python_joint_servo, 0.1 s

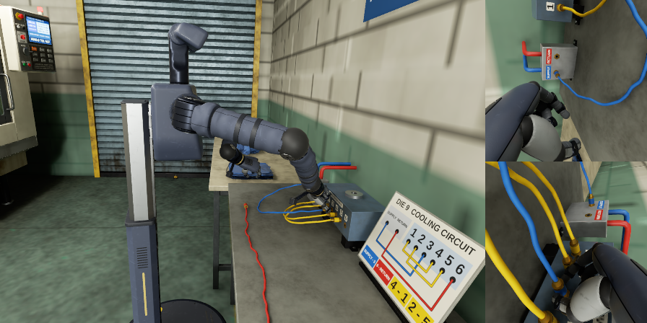R joints 80 35 -121 82 -5 -10 42, 650 -145 942, 65 -13 -74, 19 98 0, 7, tips 18 31 123, 18 62 125, 6 44 63, -10 42 56, -22 41 51. L joints 64 30 -111 130 5 -114 63, 403 157 1002, 27 65 -71, -93 38 -1, 19, tips 15 -23 124, 15 -71 125, 7 -44 74, -10 -41 66, -22 -40 59. Torso joints 846. Base. Camera -15 -1165 1459, 26 93 -27, 97 -26 3
right.servo_j([1.390, 0.619, -2.106, 1.432, -0.089, -0.183, 0.740])
right.gripper.move(0.007)
right.move_thumb(0.018, 0.031, 0.123)
right.move_index(0.018, 0.062, 0.125)
right.move_middle(0.006, 0.044, 0.063)
right.move_ring(-0.010, 0.042, 0.056)
right.move_little(-0.022, 0.041, 0.051)
left.servo_j([1.125, 0.525, -1.933, 2.266, 0.095, -1.994, 1.100])
left.gripper.move(0.019)
left.move_thumb(0.015, -0.023, 0.124)
left.move_index(0.015, -0.071, 0.125)
left.move_middle(0.007, -0.044, 0.074)
left.move_ring(-0.010, -0.041, 0.066)
left.move_little(-0.022, -0.040, 0.059)
torso.move(0.846)
base.move(0.000, 0.000, 0.000)

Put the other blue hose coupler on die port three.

right.servo_j([1.383, 0.638, -2.100, 1.470, -0.099, -0.207, 0.736])
right.gripper.move(0.008)
right.move_index(0.018, 0.062, 0.124)
right.move_middle(0.006, 0.045, 0.063)
right.move_ring(-0.011, 0.043, 0.056)
right.move_little(-0.022, 0.042, 0.052)
left.servo_j([1.247, 0.375, -2.108, 2.205, 0.268, -2.016, 1.350])
left.move_middle(0.006, -0.044, 0.073)
left.move_little(-0.021, -0.040, 0.059)
